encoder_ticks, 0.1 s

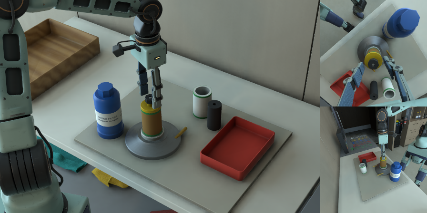R joints -32 36 -71 103 38 69 172, 463 -152 188, -1 1 -100, 69 73 1, 60. Torso joints 366. Base. Camera -664 -538 1116, 74 23 -63, 27 -96 -4
1684,2463,1239,3225,2475,2831,4009,60,366,0,0,2048

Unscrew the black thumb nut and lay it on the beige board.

1681,2464,1237,3225,2473,2830,4015,60,366,0,0,2048
